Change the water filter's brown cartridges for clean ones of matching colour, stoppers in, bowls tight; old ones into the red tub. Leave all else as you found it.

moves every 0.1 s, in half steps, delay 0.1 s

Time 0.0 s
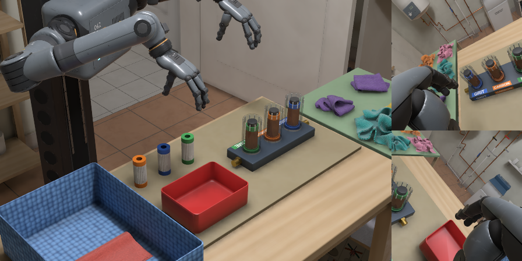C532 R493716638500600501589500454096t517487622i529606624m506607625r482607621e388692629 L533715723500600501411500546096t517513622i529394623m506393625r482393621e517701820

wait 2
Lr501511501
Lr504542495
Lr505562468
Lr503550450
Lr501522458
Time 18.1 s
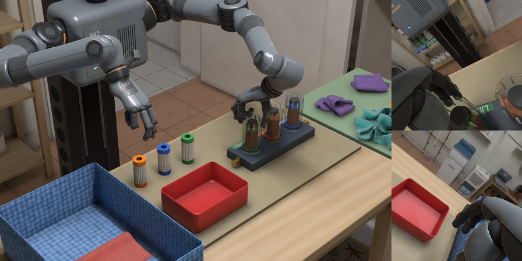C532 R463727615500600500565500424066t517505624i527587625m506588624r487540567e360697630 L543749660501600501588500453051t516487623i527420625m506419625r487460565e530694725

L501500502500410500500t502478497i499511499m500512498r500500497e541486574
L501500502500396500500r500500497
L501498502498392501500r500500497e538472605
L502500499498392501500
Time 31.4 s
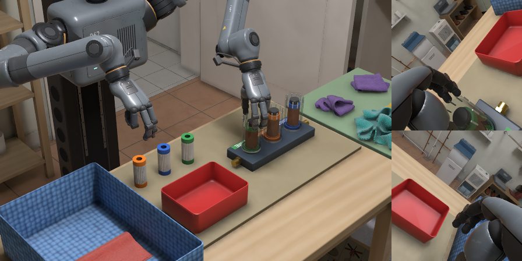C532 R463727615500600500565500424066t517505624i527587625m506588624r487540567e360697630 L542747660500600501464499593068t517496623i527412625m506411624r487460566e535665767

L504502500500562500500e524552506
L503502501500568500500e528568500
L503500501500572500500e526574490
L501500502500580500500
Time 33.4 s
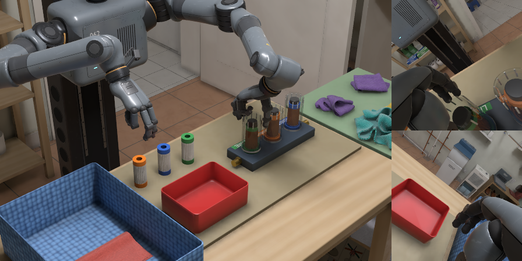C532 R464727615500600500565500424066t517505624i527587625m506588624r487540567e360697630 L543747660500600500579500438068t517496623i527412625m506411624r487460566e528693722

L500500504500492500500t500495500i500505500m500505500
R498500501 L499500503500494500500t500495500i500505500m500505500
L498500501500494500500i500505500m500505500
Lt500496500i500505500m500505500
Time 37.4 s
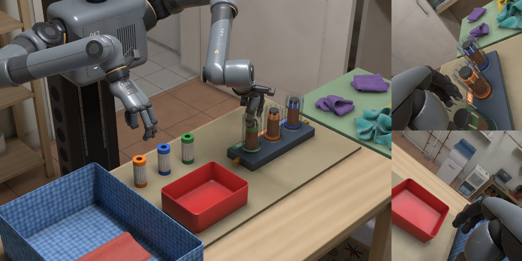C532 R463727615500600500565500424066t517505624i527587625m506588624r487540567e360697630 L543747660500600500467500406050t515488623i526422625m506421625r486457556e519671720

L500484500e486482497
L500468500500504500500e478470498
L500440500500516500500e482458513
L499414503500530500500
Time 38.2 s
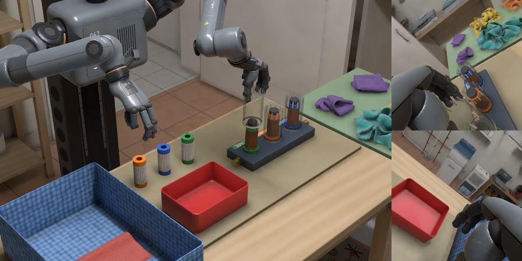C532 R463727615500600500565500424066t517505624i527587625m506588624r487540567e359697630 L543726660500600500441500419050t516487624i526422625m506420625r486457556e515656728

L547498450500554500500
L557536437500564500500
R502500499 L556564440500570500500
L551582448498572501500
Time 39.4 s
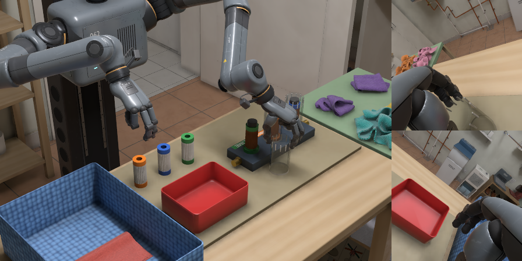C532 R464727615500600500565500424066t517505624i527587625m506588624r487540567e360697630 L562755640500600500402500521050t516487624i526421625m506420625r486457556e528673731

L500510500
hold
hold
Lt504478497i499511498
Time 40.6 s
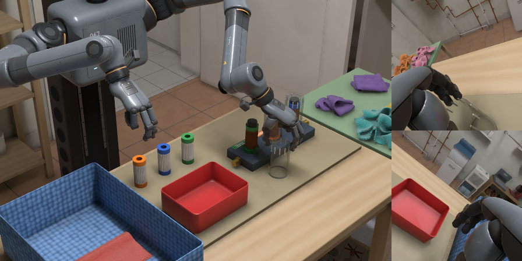C532 R463727615500600500565500424066t517505624i527587625m506588624r487540567e360697630 L562756640500600500402500521056t516490624i527419625m506418625r486457556e528674730

R501498502 L480446525500520500500t501504500m500495500r500501505
L463450544500540500500r500501505e516456580
L445458562500558500500r500501505e519458606
L437466571500564500500r500501504e518470615
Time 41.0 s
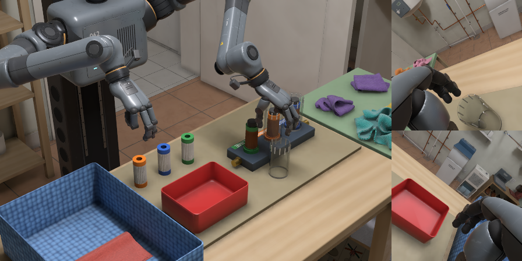C532 R463727615500600500565500424066t517505624i527587625m506588624r487540567e360697630 L557745645500600500407500537068t517495624i527411625m506412625r487458562e530666741

L438476569501560502500r500501503e513486606
L453484550501540502500t500499500e506494577
L469492531501520502500
R499502496 L483498513
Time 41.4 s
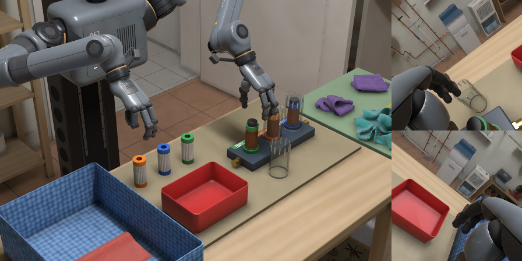C532 R464727616500600500565500424066t517505624i527587625m506588624r487540567e360697630 L544739660501600499430501572068t517495624i527411625m506412625r487460566e533662763

hold
hold
hold
hold
hold
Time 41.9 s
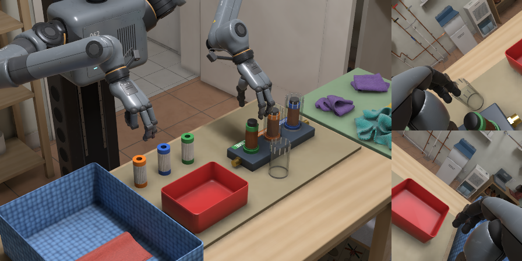C532 R463727615500600500565500424066t517505624i527587625m506588624r487540567e360697630 L543739661500600500431500573067t517495624i527411625m506412625r487460566e533662766

R501498502 L501500502
L501500504
hold
R500500500
hold
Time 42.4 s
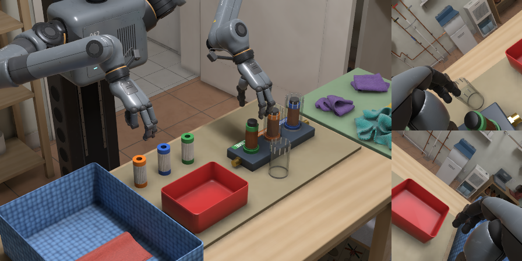C532 R463727615500600500565500424066t517505624i527587625m506588624r487540567e360697630 L543739661500600500431500573067t517495624i527411625m506412625r487460566e533662766

hold
L500516496t500495500i500504500m500506500
L499530492t500489500i499510500m500511500
L498534494t500489500i499511500m500511500
L499528498t500497500i500504500m500505500
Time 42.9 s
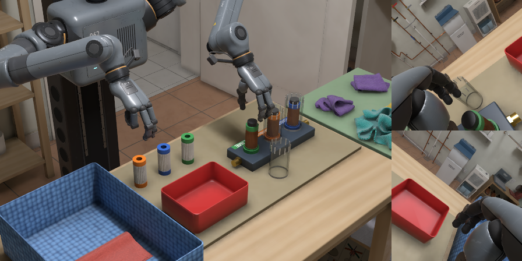C532 R463727615500600500565500424066t517505624i527587625m506588624r487540567e360697630 L543742660500600500431500573057t517490624i527416625m506417625r487460566e533663764

L500524500t500498500i500504500m500503500
L500522500t500501500i500502500
L500514500t500493499i500505499m500504499r500500499
Lt500500499i500501500m500501500r500500501
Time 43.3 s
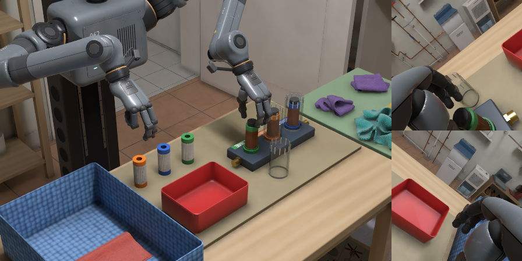C532 R463727615500600500565500424066t517505624i527587625m506588624r487540567e360697630 L543748660500600500431500573046t517485624i526423625m506424625r487460566e535665762

Lt500493499i500504499m500503499r500500499
L498498501t500501500i500499500m500498500r500500501
hold
hold
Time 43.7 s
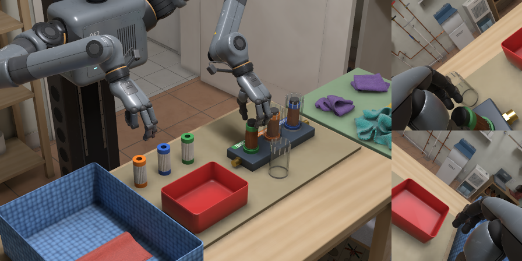C532 R463727615500600500565500424066t517505624i527587625m506588624r487540567e360697630 L542748660500600500431500573039t517481623i526425624m506425624r487460566e535666762

hold
L499498498
hold
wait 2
Rt500502500i500501500m500499500 L501502502500502500500t500496500i500505500m500504500
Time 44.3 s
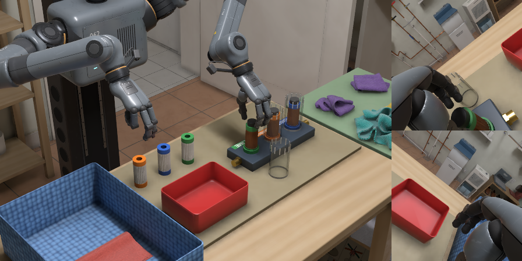C532 R463727615500600500565500424066t517505624i527587625m506588624r487540567e360697630 L542748660500600500431500573042t517483623i526424625m506424624r487460567e535665762

Rt500507500i500499500m500496500r500500499 L500504504500504500500
Rt500502500i500501500m500499500r500500499 L500504504t500496500i500505500m500504500
Rt500499500i500499500r500500499 L501502502500502500500t500497500i500504500m500504500
Rt500497500r500500501 Lt500497500i500504500m500504500
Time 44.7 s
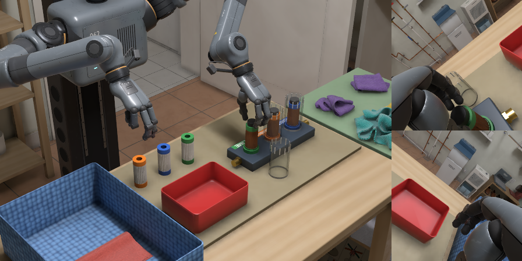C532 R463727615500600500565500424061t517509624i527588625m506586624r487540566e360697630 L542749660500600500433500574034t517479623i526429625m506428624r487460567e535666763

Rr500500501 Lt500497500i500504500m500504500
Lt500497500i500504500m500504500
Lt500497500i500505500m500504500
Lt500497500i500505500m500504500
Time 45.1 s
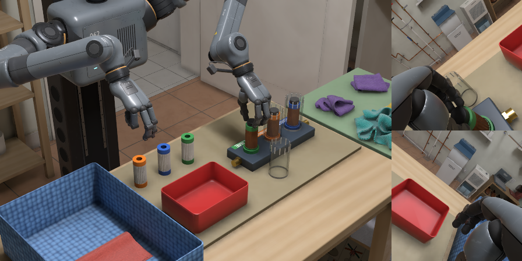C532 R463727615500600500565500424064t517507624i527587625m506587624r487540567e360697630 L543749660500600500433500574026t517476623i525434625m506433624r487460567e535666763

Lt500494499i500503499m500503499r500500499
Lt502476493i499511496m500510496r500500497
L498498501t505461484i499518493m500518492
L498488501t506459480i498521491m500521489r500500497
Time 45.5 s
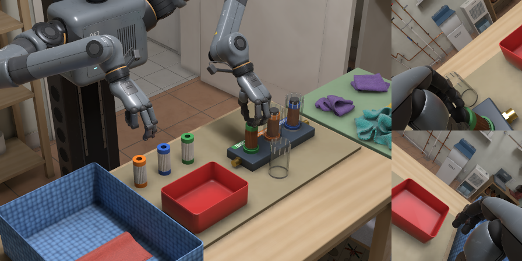C532 R463727615500600500565500424064t517507624i527587625m506587624r487540567e360697630 L543749660500600500433500574021t516472623i525436624m506435624r487460565e535666763

R501500502 L500476500t506459480i498524491m500521490r500500497e493484503
R509496512501500497500 L500466500i498524490r500500497
R520494524504502494500 L498458501r500500497
R537488541514504482500 L492444501m500522489r500500497
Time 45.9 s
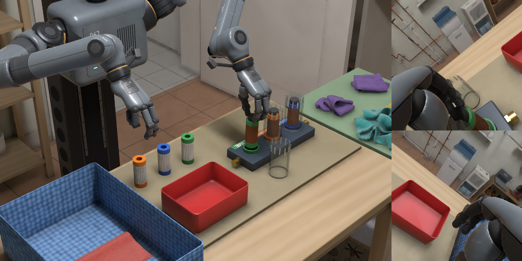C532 R465726617501600501564500423064t517507624i527587625m506587624r487540567e360697629 L542743660500600500433500574019t515471623i525436625m506435624r487460561e534663764

R550484553525506469500 L482430503497500503500
R556482562531508463500 L462428506483506522500t508460480r500499498
R557482566533510457500 L445434508466512541500
R561482571531510454500 L438446511459514554500e501524585
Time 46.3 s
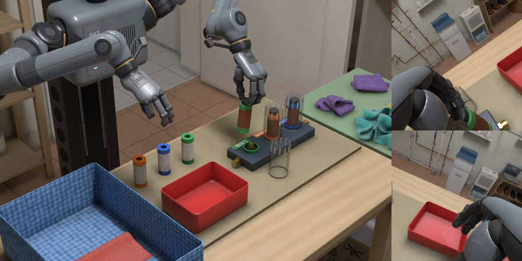C532 R475723627520597516561500421064t517507624i527587625m506587624r487540567e364701628 L538731660493600494434500575019t515471623i525436625m506435624r487459559e532661771

R561484571530510454500 L434458512458516559500r500499498e499528575
R557484564527508460500 L433468509461516556500e501530558
R551488555523508465500 L438476505467512549500e501526540
R537492540515506477500 L451484502480508531500e500514522
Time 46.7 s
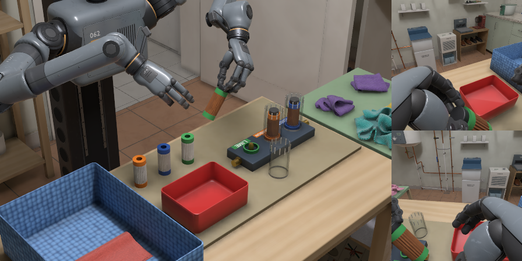C532 R491718645554576535554500416064t517507624i527587625m506587624r487540567e367708627 L520720661449580466445500583019t516471623i525436625m506435624r487458556e532667787

R523494526 L467490502491504514500e499504509
R511496513501500497500 L482496503
L494500500499500503500
hold
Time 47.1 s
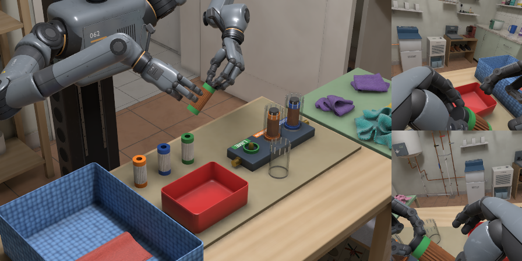C532 R495717650560571538553500415064t517507624i527587625m506587624r487540567e372711626 L514718662441571463447500585019t516471623i525436625m506435624r487458556e532669790

L500500500
hold
R501502502t500502500m500497500
R510514509t500504500i500497499m500495500
R519530516t500504500m500495500
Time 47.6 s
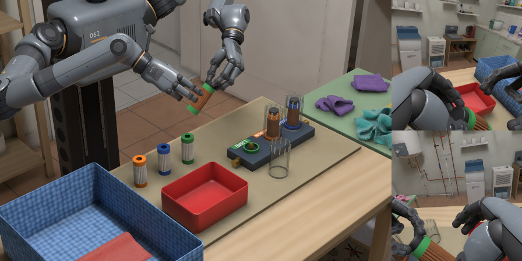C532 R496718650560571538553500415062t517508624i527587625m506585624r487540567e372711626 L514718662440571463447500585019t516471623i525436625m506435624r487458556e532669790

R529540521499500498500t500504500i500496500m500496500 Lt509460480r500499500
R535542523t500503500m500498500
R529534519t501516499i499492500m500493499r500500498
R518524514t500501500i500499500m500499500r500500499
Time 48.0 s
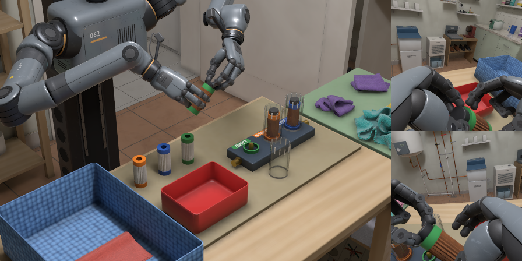C532 R502726655560570538553500415052t517513624i527582625m506581624r487540567e378715626 L514718661440571463447500585019t517471623i525436625m506435624r486457556e532669790

R509512507502500499500t500511498i499493499m500495499r500500499
Rt499494500i500501500m500503501r500500501
R497500499
Rt500492500
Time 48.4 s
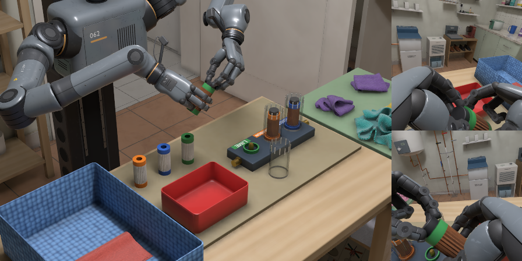C532 R504729656561570538553500415044t517518623i526578624m506578624r487540566e381718626 L514718662440571462447500585019t518471623i525436625m506436624r486457556e532669790

Rt500503500i500497500m500496500
Rt500506500i500495500m500494500
Ri500495500m500494500
Rt500504500i500495500m500494500
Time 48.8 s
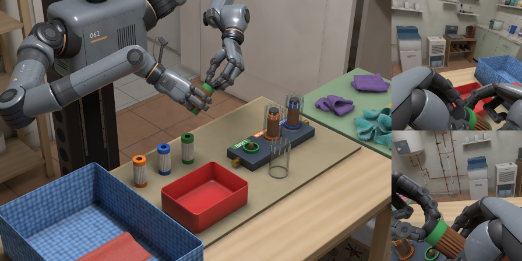C532 R504729656561570538553500415043t517517623i526576625m506576625r487540567e381718626 L514718662440571463447500585019t518471623i525436625m506436624r486457556e532669790

Rt500504500i500495500m500494500
Ri500495500m500494500
Rt500499500i500495500m500499500
Rt501508499i500496499m500495498
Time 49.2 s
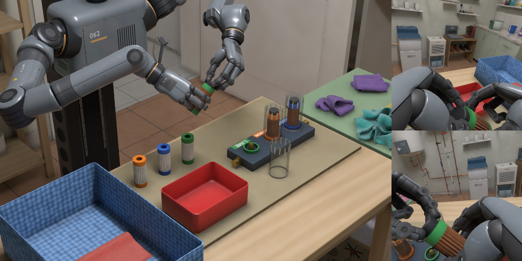C532 R504729656561570538553500415034t516520624i526570625m506570625r487540567e381717626 L514718662440571463447500585019t518471623i525436625m506436624r486457556e532669790

Rt502526493i499489497m500488495r500500498
Rt505541485i499482494m500481492r500500497
R500500500t505544481i498479493m500479491r500500497 L503498501
R497504497t506544481i498477492m500477490r500500497 L508492503t505460480
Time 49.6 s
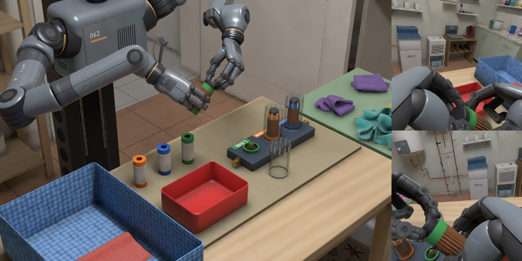C532 R504729656561570538553500415030t516523623i526569624m506569624r487540564e381717626 L514718661440571463447500585019t518471623i525436625m506436624r486457556e532669790

R491512493t506543481r500500497 L512486508
R486518491r500500497 L517480511
R484518491r500500497 L517478511
R484514491 L514480509
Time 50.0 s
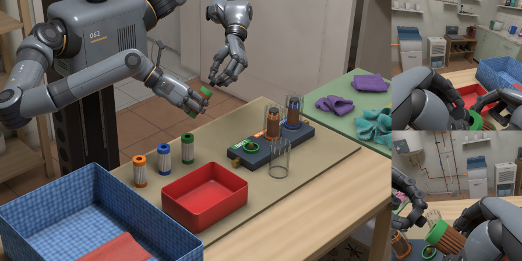C532 R502731655561570538553500415029t516523623i526569624m506569624r487540561e378718626 L516715663440571462447500585019t517471623i525436625m506436624r486457556e532669792

R484514485498500501500r500501497 L514482509
R481514462496498506500 L507488508
R478510438492496512500 L497496503503500497500
R475506413487496522500r500501499 L476516492508504486500
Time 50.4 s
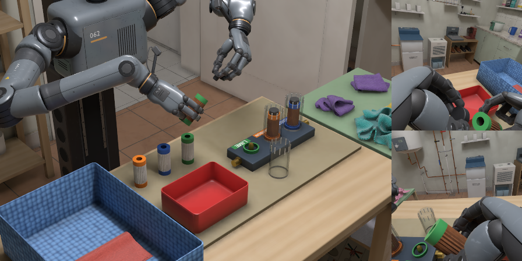C532 R498734648558573537554500416029t516523623i526569624m506569624r487541557e373717627 L519712665440571463447500585019t517471623i525436625m506436624r486457556e531670794

R476500398482494531500 L455536483515508477500
R478496393477492535500 L438552477521512464500
R480494392475492535500 L430566473524514452500e501458414
R481492396474494533500 L431574475526516445500e496456394
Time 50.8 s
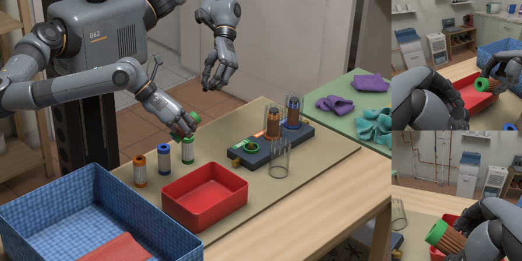C532 R493735626538588527558500419029t516523623i526569624m506569624r487542557e371710626 L509721662456586477453500588019t517471623i525436625m506436624r486457556e532666786

R481490396474494533500 L434576478524516446500e488462385
R483490395474492533500 L444576483520514452500e485474388
R486490396474492533500 L458574486516514458500e482486398
R487490404478494528500 L477556492509508473500e488500430
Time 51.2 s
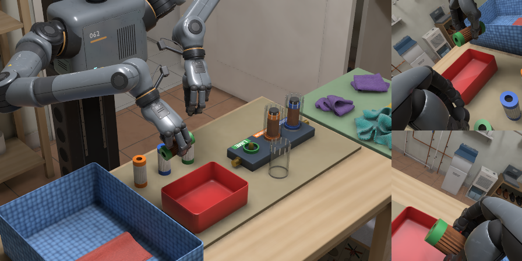C532 R488734602513599511563500422029t516523623i526569624m506569624r487542557e377705625 L497738657491600497463500593019t517471623i525436625m506436624r486457556e530658762

R487492417482496520500 L491536499503502490500e498510467
R492494441489498511500 L499518503e502506489
R495494465495500504500 L499506503500502500500e501502497
R497498486
